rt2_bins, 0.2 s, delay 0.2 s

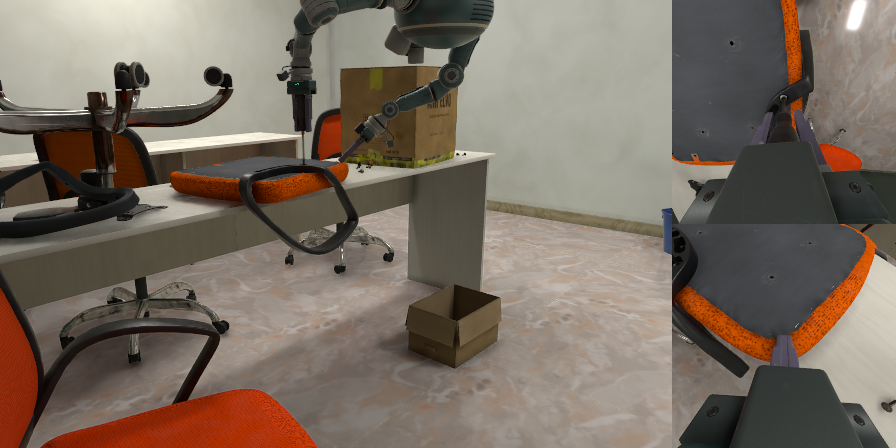R 304 131 832, 46 54 -71, 76 -65 0, 0. L 241 346 954, 0 0 -100, -96 -28 0, 30. Camera -1031 1351 1075, 72 -64 -25, -67 -74 -1

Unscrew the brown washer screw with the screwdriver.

0 128 128 128 128 128 128 255 128 129 128 128 128 128 254
